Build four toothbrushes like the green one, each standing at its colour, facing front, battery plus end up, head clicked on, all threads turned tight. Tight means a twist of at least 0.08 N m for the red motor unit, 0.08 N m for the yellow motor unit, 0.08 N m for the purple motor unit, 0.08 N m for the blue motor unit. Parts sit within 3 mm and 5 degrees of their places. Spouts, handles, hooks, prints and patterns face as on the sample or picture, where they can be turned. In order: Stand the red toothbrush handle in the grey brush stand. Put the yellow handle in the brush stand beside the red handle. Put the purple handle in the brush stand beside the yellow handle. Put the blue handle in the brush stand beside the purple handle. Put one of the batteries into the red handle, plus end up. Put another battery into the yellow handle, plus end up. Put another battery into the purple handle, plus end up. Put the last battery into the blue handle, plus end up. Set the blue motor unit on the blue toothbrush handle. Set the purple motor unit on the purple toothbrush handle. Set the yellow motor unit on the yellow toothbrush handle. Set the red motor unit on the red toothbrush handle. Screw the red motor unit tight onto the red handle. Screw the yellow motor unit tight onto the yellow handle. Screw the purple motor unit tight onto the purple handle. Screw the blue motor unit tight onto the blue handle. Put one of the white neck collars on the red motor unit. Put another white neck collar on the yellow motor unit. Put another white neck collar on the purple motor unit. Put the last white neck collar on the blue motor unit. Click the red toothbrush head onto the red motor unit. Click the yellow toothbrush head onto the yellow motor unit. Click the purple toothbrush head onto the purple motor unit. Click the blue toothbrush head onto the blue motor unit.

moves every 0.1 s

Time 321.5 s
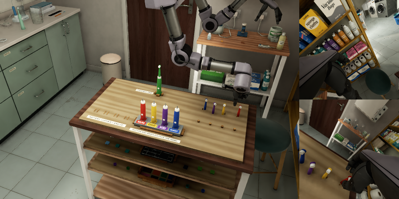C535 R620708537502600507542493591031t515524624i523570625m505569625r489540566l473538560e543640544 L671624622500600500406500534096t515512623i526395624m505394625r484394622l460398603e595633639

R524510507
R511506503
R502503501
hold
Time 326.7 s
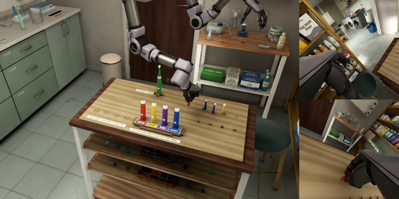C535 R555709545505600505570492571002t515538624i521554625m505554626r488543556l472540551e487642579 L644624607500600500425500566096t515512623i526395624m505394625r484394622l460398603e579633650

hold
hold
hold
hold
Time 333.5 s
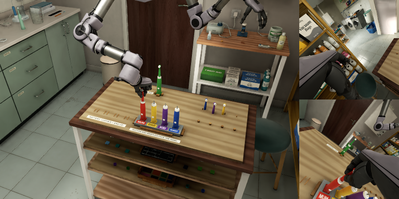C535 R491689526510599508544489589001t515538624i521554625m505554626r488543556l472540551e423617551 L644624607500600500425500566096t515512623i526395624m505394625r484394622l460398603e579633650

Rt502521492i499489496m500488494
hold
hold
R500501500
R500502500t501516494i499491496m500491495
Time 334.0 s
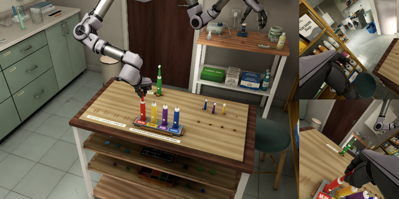C535 R491689526510599508544489589002t515538624i521555626m505554626r488543556l472540551e423617551 L644624607500600500425500566096t515512623i526395624m505394625r484394622l460398603e578633650

R500502500t500506499i500497499m500497499
Rt500499500i500501500m500501500
hold
Ri500501500m500501500
Rt500499500m500501500
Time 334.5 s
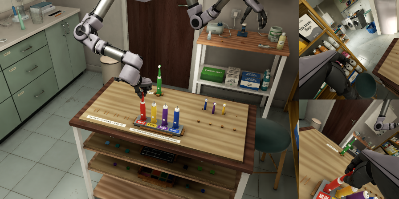C535 R491689526510599508544489589006t516536624i521557626m505556626r488543556l472540551e423618551 L644624607500600500425500566096t515512623i526395624m505394625r484394622l460398603e578633650

Rt500497500i500503500m500503500
Rt500493499i501507499m500509499r500499503l500499502
Rt500490500i501511499m500513499r500498506l500498505
Rt499490500i501510499m500511499r500497506l501498505
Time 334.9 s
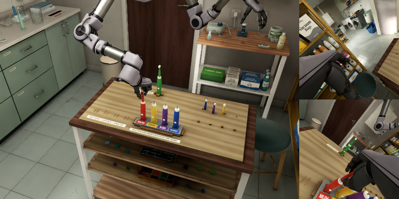C535 R491689526510599508544489589023t516528624i522566625m505566625r489541560l473538554e423618551 L644624607500600500425500566096t515512623i526395624m505394625r484394622l460398603e578633650

Ri501507500r500499506l500499505
Rt500497500i500503500m500502500r500500504l500500504
Rr500500503
hold
Rr500500501
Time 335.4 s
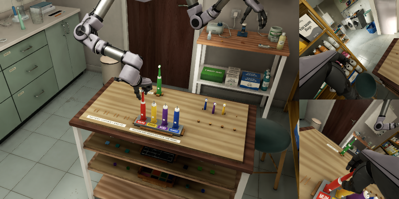C535 R491689526510599508544489589032t515523624i523570625m505570625r489540566l473538559e424618551 L644624607500600500425500566096t515512623i526395624m505394625r484394622l460398603e578633650

hold
hold
R500490500m500501500
R500478500
R500468499
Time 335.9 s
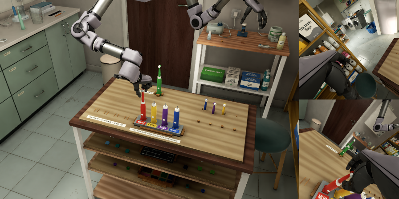C535 R491683526509599507544489589032t515523624i523570625m505571625r489540566l473538559e421614549 L644624607500600500425500566096t515512623i526395624m505394625r484394622l460398603e578633650

R501464500501501500500m500499500
R507465500500502500500t500504500i500499500m500498500
R515469499499504499500t500501500i500500501m500499500
R526490500499505499500
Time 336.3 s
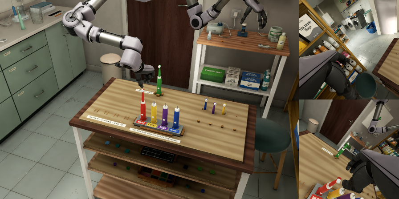C535 R495670526510599506547490588030t515525624i523570626m505569625r489540566l473538559e416600540 L644624607500600500425500566096t515512623i526395624m505394625r484394622l460398603e578633650

R534511501498505499500
R537525505498505499500t500499500i500500499
R535529504498504499500
R530528504498504499500
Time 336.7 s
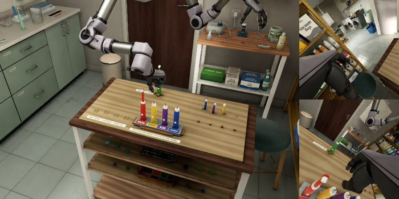C535 R509680527512599503553491585031t515524624i523570625m505570625r489540566l473538559e429622551 L644624607500600500425500566096t515512623i526395624m505394625r484394622l460398603e578633650

R523524505498503500500
R513516503
R506508501499501500500
hold
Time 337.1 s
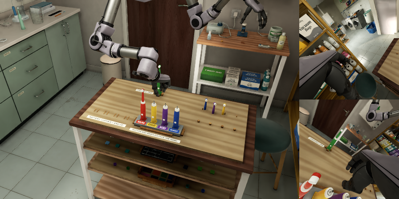C535 R514686528512599501555493583031t515524624i523570625m505570625r489540566l473538559e439631558 L644624607500600500425500566096t515512623i526395624m505394625r484394622l460398603e578633650

R500501501
hold
hold
B501501500
B505505500
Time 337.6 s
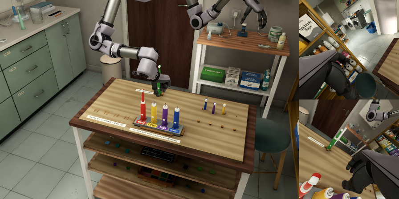C535 R514686528512599501555493583031t515524624i523570625m505570625r489540566l473538559e439631559 L644624607500600500425500566096t515512623i526395624m505394625r484394622l460398603e579633650

B514514500
B526524500
B535533500
B542539499
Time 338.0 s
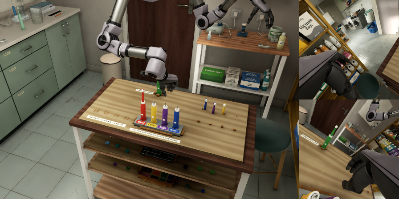C535 R526686528512599501555493583031t515524624i523570625m505570625r489540566l473538559e451631559 L657624607500600500425500566096t515512623i526395624m505394625r484394622l460398603e591633651

R501500500 B545543499
B547544500
B544542500
B540539500
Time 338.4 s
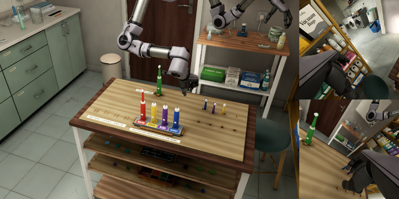C535 R552686529512599501555493583031t515524624i523570625m505570625r489540566l473538559e477631560 L682624608500600500425500566096t515512623i526395624m505394625r484394622l460398603e617633651

B533532499
B524523500
B513512500
hold
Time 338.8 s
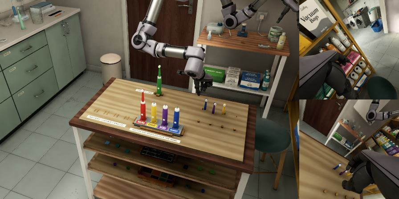C535 R568686530512599501555493583031t515524624i523570625m505570625r489540566l473538559e492631561 L698624609500600500425500566096t515512623i526395624m505394625r484394622l460398603e632633652

hold
hold
hold
hold
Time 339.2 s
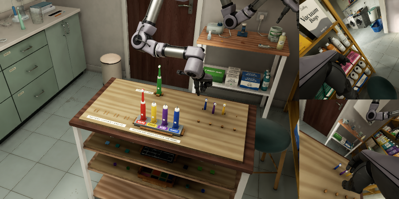C535 R567686530512599501555493583031t515524624i523570625m505570625r489540566l473538559e492631561 L697624609500600500425500566096t515512623i526395624m505394625r484394622l460398603e631633652

hold
R511506504500501501500
R523512508501503501500
R536519513502504501500
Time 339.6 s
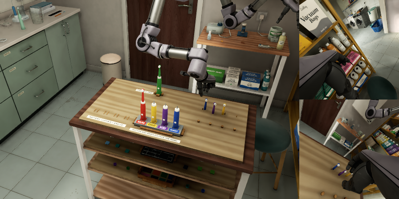C535 R573689532511599502557492582031t515524624i523570625m505570625r489540566l473538559e497635564 L697624609500600500425500566096t515512623i526395624m505394625r484394622l460398603e631633652

R542523514501505502500
R547525517501505503500
R545525516501505503500
R545526516501506502500
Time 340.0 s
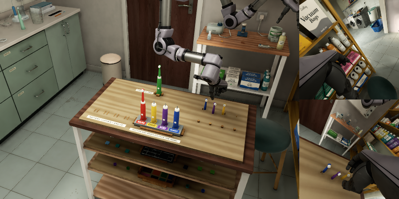C535 R591700539507600504563493577031t515524624i523570625m505570625r489540566l473538559e520642574 L697624609500600500425500566096t515512623i526395624m505394625r484394622l460398603e631633652

R544527515501506502500
R537525513501505502500
R530523511501504502500
R517515506
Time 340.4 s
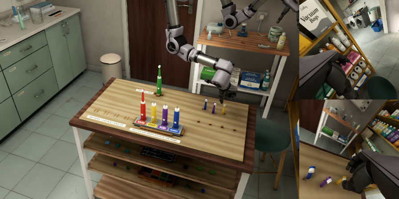C535 R605710544505600505568493573031t515524624i523570625m505570625r489540566l473538559e537642579 L697624609500600500425500566096t515512623i526395624m505394625r484394622l460398603e631633652

R507508503
R502503500
R500501500500501500500
hold
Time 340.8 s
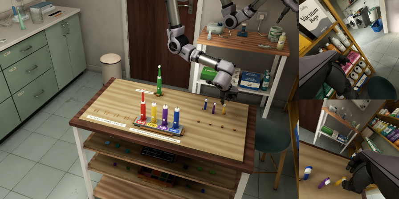C535 R606711544505600505569493572031t515524624i523570625m505570625r489540566l473538559e540642579 L697624609500600500425500566096t515512623i526395624m505394625r484394622l460398603e631633652

hold
hold
hold
R499500500
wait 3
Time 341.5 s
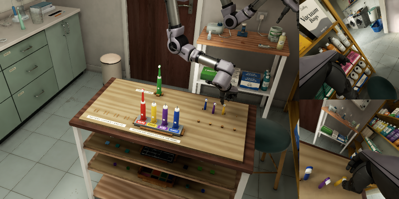C535 R606711544505600505569493572031t515524624i523570625m505570625r489540566l473538559e539642579 L697624609500600500425500566096t515512623i526395624m505394625r484394622l460398603e632633652

R499512499
R499524499
R499528500
R500525500t500501500m500499500
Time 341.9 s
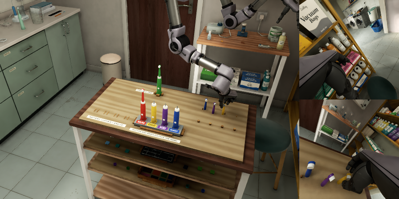C535 R606718544505600505569493572031t515524624i523570625m505570625r489540566l473538559e541641577 L697624609500600500425500566096t515512623i526395624m505394625r484394622l460398603e631633652

R500520500t500505500i500497500m500496500
R500514499m500496500
R500508499t500504500i500497500m500496500
Rt500504500i500497500m500496500
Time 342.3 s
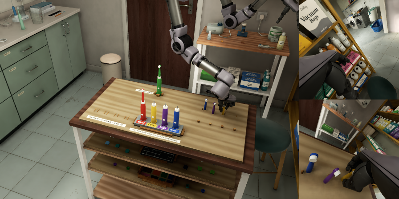C535 R606725544505600505569493572023t515529624i522567625m505565625r489540566l473538559e544640575 L697624609500600500425500566096t515512623i526395624m505394625r484394622l460398603e631633652

Rt500504500i500497500m500496500
R500500500i500497500m500495500
Rt500504500i500497500m500495500
Rt500504500i500497500m500495500
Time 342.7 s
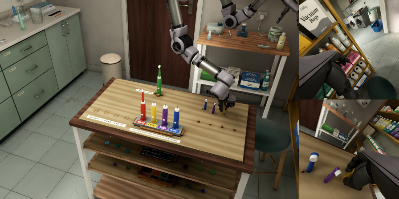C535 R606725544505600505569493572014t515533624i522564625m505560625r489540566l473538559e544640575 L697624609500600500425500566096t515512623i526395624m505394625r484394622l460398603e631633652

Rt500504500i500497500m500495500
Rt500504500i500496500m500495500
Rt500499500m500500499
Ri500496501m500501500
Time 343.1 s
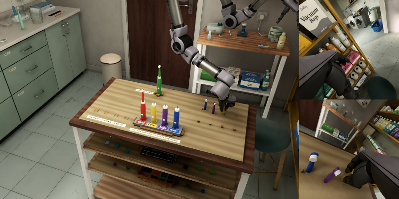C535 R606725544505600505569493572008t515535625i522559625m505556626r489540566l473538559e544640575 L697624609500600500425500566096t515512623i526395624m505394625r484394622l460398603e632633652

Ri500496501
Ri500495500
Ri499493499
Rt501512496i499494497m500494497r500500499l500500499
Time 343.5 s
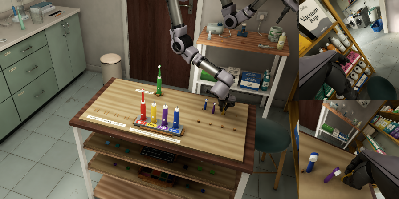C535 R606725544505600505569493572007t515534624i521554626m505557626r489540566l473538559e544640575 L697624609500600500425500566096t515512623i526395624m505394625r484394622l460398603e632633652

R500498500t502519493i499492496m500491495r500500497l500500497
R500489500t501515495i500495497m500494497
R499478499t501515495i499493497m500493497r500500497l500500498
R490472492500499500500t501518494i499492497m500491496r500500497l500500498
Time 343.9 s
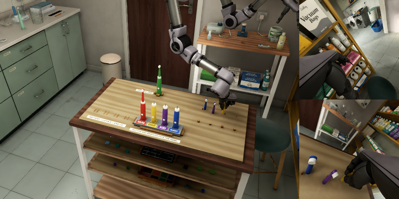C535 R606720544505600505569493572002t515537623i521553624m505556625r489540563l473538556e542641576 L697624609500600500425500566096t515512623i526395624m505394625r484394622l460398603e632633652

R480472484t502520492i499490496m500489495l500500498
R472475478t503523490i499489495m500487493r500500497l500500498
R469478477501499500500t503525488i499488494m500486492l500501498
R471484480t503526488i499487494m500485492r500501497l500501498
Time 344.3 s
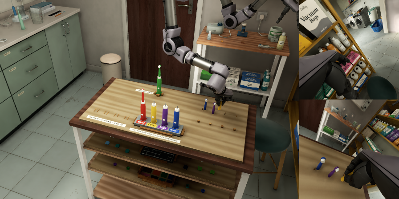C535 R596710536505600505568493573000t515539623i521552624m505556625r489540559l473538554e531642573 L697624609500600500425500566096t515512623i526395624m505394625r484394622l460398603e632633652

R475490483500499500500l500501498
R485497491500499500500t502523490i499490496m500486493r500501498l500501498
R493502496t502517493i499493497m500489494r500501498
Rr500501499l500501499
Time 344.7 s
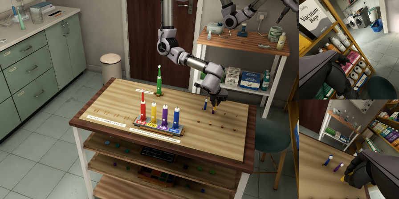C535 R589708532505600505567493574000t515539623i521552624m505556625r488541557l472540551e525641569 L697624609500600500425500566096t515512623i526395624m505394625r484394622l460398603e632633652

Rr500502499
hold
hold
B499500500
B491500500
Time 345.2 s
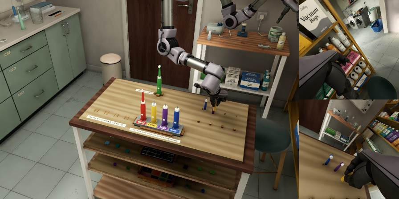C535 R589708532505600505567493574000t516539623i521552624m505556625r488543555l472540551e525641569 L697624609500600500425500566096t515512623i526395624m505394625r484394622l460398603e631633652

B477500500
B460501500
R497501502 B448502500
B443502500
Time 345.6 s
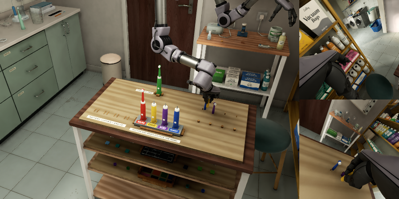C535 R578708541505600505567493574000t516539623i521552624m505556625r488543555l472540551e515641579 L687624618500600500425500566096t515512623i526395624m505394625r484394622l460398603e621633661

B443502500
B449502500
B460502500
B476501500
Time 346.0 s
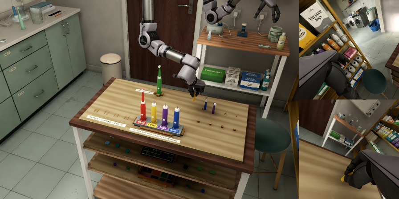C535 R562708556505600505567493574000t516539623i521552624m505556625r488543555l472540551e499641593 L671624633500600500425500566096t515512623i526395624m505394625r484394622l460398603e606633676

hold
hold
hold
hold
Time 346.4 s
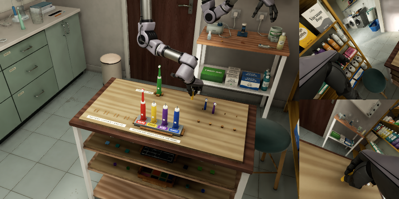C535 R562708557505600505567493574000t516539623i521552624m505556625r488543555l472540551e498641595 L670624634500600500425500566096t515512623i526395624m505394625r484394622l460398603e604633678

hold
hold
R490495494500499500500
R479489486500498499500
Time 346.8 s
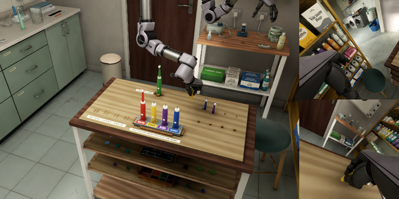C535 R559707555505600505566493574000t516539623i521552624m505556625r488543555l472540551e496641594 L670624634500600500425500566096t515512623i526395624m505394625r484394622l460398603e604633678

R467483478500497499500
R461480476500496499500
R458479474500495499500
R456478472500495499500t501519492m500487493
